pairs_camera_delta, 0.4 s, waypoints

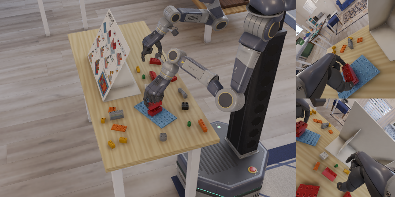R 17 -207 1758, 2 76 65, -93 25 -26, 48, tips 15 4 124, 15 90 125, 6 44 74, -10 40 66, -21 39 60. L 27 15 1579, 3 75 65, 82 -39 41, 39, tips 15 -10 124, 15 -83 125, 6 -45 63, -10 -42 56, -22 -42 51. Base. Camera 1111, -2 -75 -66

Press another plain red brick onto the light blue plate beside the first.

R: position x=+0 y=+0 z=+0 grip=-1 thumb thumb_x=+0 thumb_y=+0 thumb_z=+0 middle middle_x=+0 middle_y=+0 middle_z=+0 little little_x=+1 little_y=+0 little_z=+0 | L: position x=-19 y=-10 z=+18 rotation rx=+0.1 ry=-5.5 rz=-3.7 grip=-15 thumb thumb_x=+1 thumb_y=-18 thumb_z=-2 index index_x=+2 index_y=+19 index_z=-2 middle middle_x=+0 middle_y=+0 middle_z=+0 ring ring_x=+0 ring_y=+0 ring_z=+0 little little_x=+0 little_y=+0 little_z=+0 | base forward=+0 left=+0 turn_left=+0.0
